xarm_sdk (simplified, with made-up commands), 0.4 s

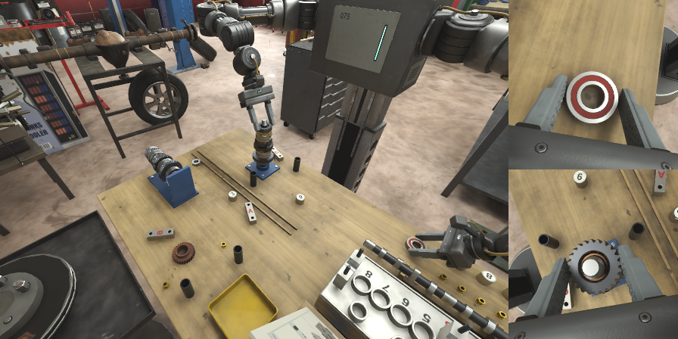R 466 -85 203, 9 53 -84, 99 -17 0, 52. L 373 460 18, 5 -66 -75, -100 -8 1, 55. Base. Camera 958 410 618, -50 -55 -67, -74 67 0
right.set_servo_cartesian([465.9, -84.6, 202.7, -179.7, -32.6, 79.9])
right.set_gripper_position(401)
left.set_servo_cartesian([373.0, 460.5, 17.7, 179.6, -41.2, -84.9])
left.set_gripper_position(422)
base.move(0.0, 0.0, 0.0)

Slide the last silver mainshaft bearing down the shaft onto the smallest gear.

right.set_servo_cartesian([464.7, -85.0, 197.2, -179.8, -32.7, 79.9])
right.set_gripper_position(318)
left.set_servo_cartesian([372.8, 460.3, 18.5, 179.8, -41.1, -84.9])
left.set_gripper_position(309)
